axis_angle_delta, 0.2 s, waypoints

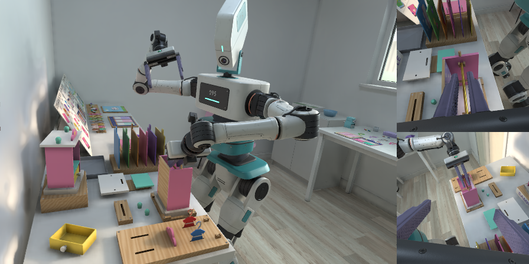R 346 -81 1178, 23 73 -64, 77 -54 -35, 128. L 452 195 928, -17 -74 -65, -98 22 0, 18. Base. Camera 920 912 1305, -59 -76 -29, -80 59 9

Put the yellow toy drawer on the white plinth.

right position: 0.0 -0.1 0.0
left position: 0.0 0.0 0.0; rotation: -0.96 0.23 -0.12 0.5
base: -0.1 0.0 0.0
